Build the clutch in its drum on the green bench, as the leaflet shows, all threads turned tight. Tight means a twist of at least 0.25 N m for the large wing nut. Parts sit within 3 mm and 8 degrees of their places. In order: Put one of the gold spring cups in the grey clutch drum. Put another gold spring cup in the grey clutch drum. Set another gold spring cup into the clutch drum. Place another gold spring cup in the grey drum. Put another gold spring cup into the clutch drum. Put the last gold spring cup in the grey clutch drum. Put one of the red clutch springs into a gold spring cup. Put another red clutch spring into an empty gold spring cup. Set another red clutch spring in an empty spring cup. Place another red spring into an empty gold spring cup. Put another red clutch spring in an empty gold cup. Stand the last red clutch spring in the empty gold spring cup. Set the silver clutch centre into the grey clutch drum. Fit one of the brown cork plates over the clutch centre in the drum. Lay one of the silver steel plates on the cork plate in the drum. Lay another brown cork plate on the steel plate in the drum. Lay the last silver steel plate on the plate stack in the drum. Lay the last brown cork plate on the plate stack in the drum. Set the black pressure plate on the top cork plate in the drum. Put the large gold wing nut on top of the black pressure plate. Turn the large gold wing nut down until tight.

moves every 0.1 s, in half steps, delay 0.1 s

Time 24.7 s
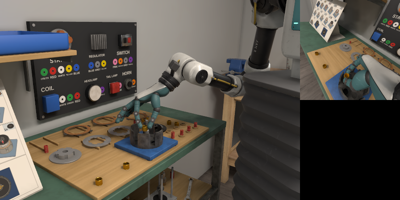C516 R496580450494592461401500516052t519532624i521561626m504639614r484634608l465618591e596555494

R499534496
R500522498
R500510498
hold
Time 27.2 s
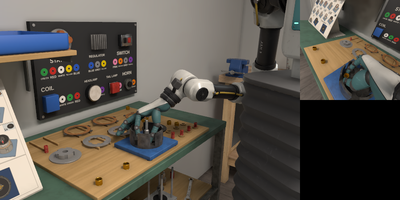C516 R496589450489591460401495516052t520532625i522560626m504639614r484634608l465618591e601555491

Rt498489501i501502500
Rt498490500i500504500
Rt498493499i499504500
Rt497494498i499505500
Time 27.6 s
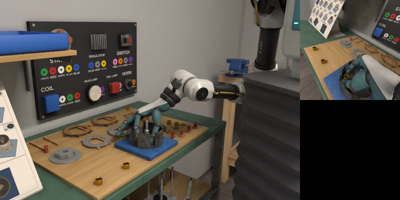C516 R496589450489591460401496516059t520527625i522563626m504639614r484634608l465618591e601555491

Rt496492499i500502501
Rt495492500i500501500
Rt495498501i500499500
Rt497507501
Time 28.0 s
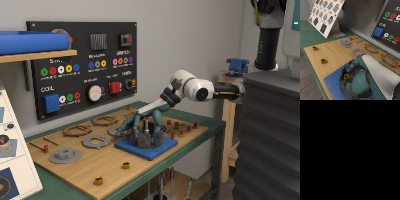C516 R496589450489591460401496516063t519523623i522565626m504639614r484634608l465618591e601555491

hold
Rt498507500
Rt499506500
Rt500503501
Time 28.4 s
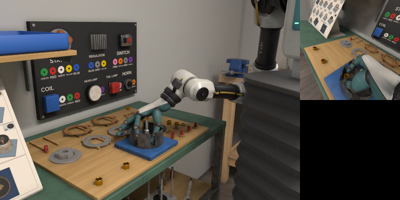C516 R496589450489591460401496516057t519529625i522564626m504639614r484634608l465618591e601555491

R498504498t500499501l499500500
R498498498t500495501
R500480498t499491500
R499456496t499491499l501500500
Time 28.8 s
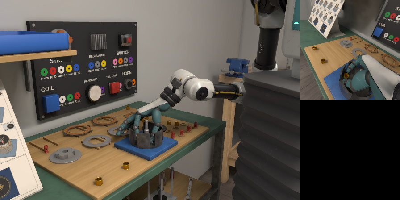C516 R496588450490591460401496516061t519526626i522564626m504639614r484634608l464618591e601555492

R499436496t500497499i500501500
R497434494502498502500t501503500
R495450491504494501500t501505500
R489472483506486501500
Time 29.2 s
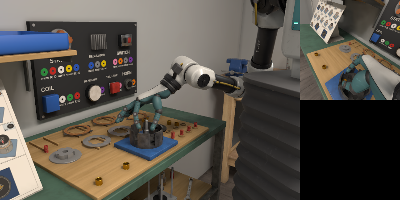C516 R496576449489592461401495515062t519525625i522565626m504639614r484634608l465618591e597555495

R484490476510478502500
R481500470515472504500i499501500
R479504465515468504500i499501499
R476506463517468504500
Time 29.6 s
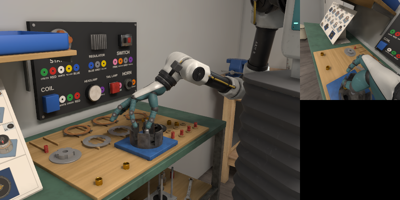C516 R492575444494595468400492494060t520527625i521566626m504639614r484634608l465618591e590558488

R477506465517468506500
R479506465517466506500
R481508466517466504500
R479506465517466504500
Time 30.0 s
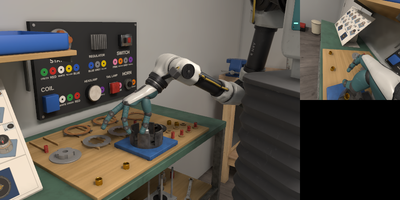C516 R487577437497598480405491469060t520527625i521566625m504639614r484634608l465618591e583560477

R479506465515468504500
R479506465515468506500
R481506464515466506500
R483506466515466508500
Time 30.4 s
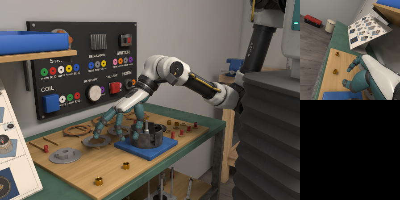C516 R483579430498599490416493446060t520527625i521566625m504639614r484634608l465618591e575561467

R481506466514468510500
R481506466514468510500
R481506466512466510500
R483506468508468513500
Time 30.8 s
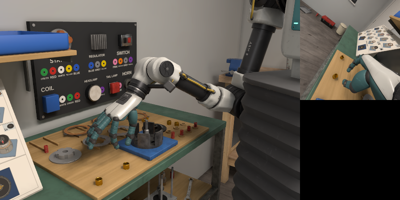C516 R478581424492600499433494426060t520527625i521566625m504639614r484634608l465618591e570560459

R483506468506468515500
R483506468507466517500
R483506468509466517500
R483508468506468515500
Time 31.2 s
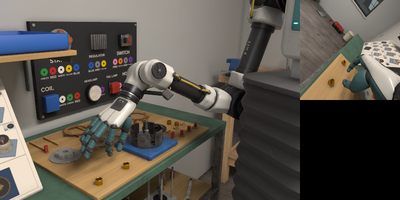C516 R474583417480598501454491411060t520527625i521566625m504639614r484634608l465618591e566559455

R483506468506468515500
R483506470506466515500
R483506468507466517500
R483508468507466517500
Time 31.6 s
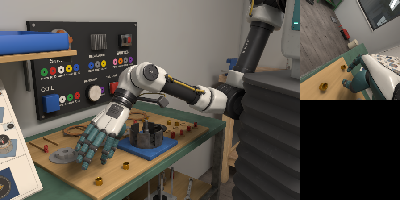C516 R470585410469595499479492403060t520527625i521566625m504639614r484634608l465618591e562558451

R483506468506468515500
R486506472506470513500
R489504477506476511500
R492502485503484508500
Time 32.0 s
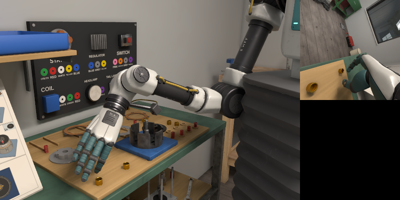C516 R466587404460591496501496400060t520527625i521566625m504639614r484634608l465618591e558555448

R499498492501492504500
hold
hold
hold
hold
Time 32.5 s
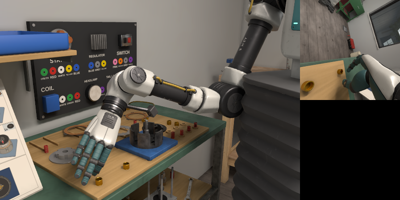C516 R465587403459591494505496400060t520527625i521566625m504639614r484634608l465618591e557555447

hold
R504498501
hold
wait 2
R503496495500492500500
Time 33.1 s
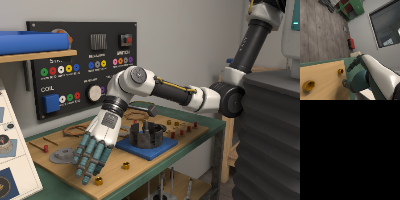C516 R465587404459591494505496400060t520527625i521566625m504639614r484634608l465618591e557555448

R507496493500482500500
R509494491500474502500
R508494489500472502500
R508494489500474500500
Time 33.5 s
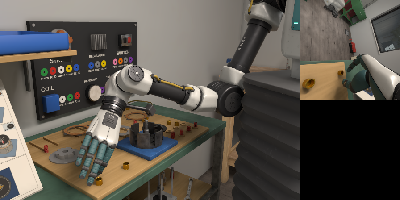C516 R466587402459590489519496402060t520527625i521566625m504639614r484634608l465618591e554554448

R507496491500480500500
R503496495500490500500
hold
hold
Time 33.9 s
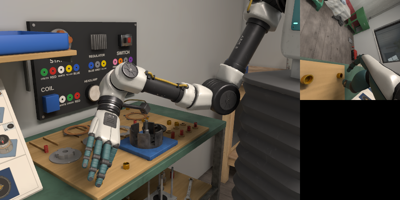C516 R467587401461591484530496405060t520527625i521566625m504639614r484634608l465618591e552553449

R504508499
R504520499
R504526497
R502524498
